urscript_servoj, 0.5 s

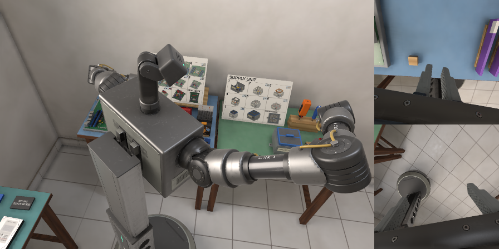R joints -15 130 15 114 -69 33 131, 401 -490 1320, 0 0 -100, 0 -100 0, 110. L joints 22 65 -49 124 -84 -33 -13, 291 402 943, 0 0 -100, 49 -87 0, 18. Torso joints 931. Base. Camera -340 -548 2129, 50 47 -73, 72 -69 4
servoj([-0.2580, 2.2658, 0.2548, 1.9897, -1.1971, 0.5748, 2.2831]) # right
rq_move(0) # right
servoj([0.3855, 1.1307, -0.8486, 2.1725, -1.4636, -0.5716, -0.2207]) # left
rq_move(213) # left
set_torso([0.931])
set_base([0.000, 0.000, 0.0000])

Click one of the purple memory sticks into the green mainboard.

servoj([-0.2545, 2.2655, 0.2545, 1.9912, -1.1986, 0.5767, 2.2832]) # right
servoj([0.8344, 0.9140, -1.2958, 1.9538, -1.4149, -0.5188, 0.0191]) # left
set_base([0.000, 0.000, 0.0003])
